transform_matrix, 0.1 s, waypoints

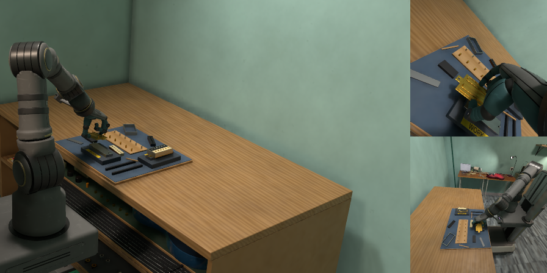R 404 274 56, 0 4 -100, 100 0 0, 21, tips 13 16 91, 14 61 92, 5 38 53. Base. Camera -618 -1243 843, 65 66 -38, 73 -67 10
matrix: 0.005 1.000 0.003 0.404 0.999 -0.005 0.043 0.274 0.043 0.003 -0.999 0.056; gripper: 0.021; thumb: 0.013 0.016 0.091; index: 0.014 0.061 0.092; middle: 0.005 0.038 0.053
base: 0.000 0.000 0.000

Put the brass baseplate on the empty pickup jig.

matrix: -0.002 1.000 0.000 0.384 1.000 0.002 0.031 0.223 0.031 0.000 -1.000 0.046; gripper: 0.006; thumb: 0.013 0.022 0.089; index: 0.014 0.056 0.090
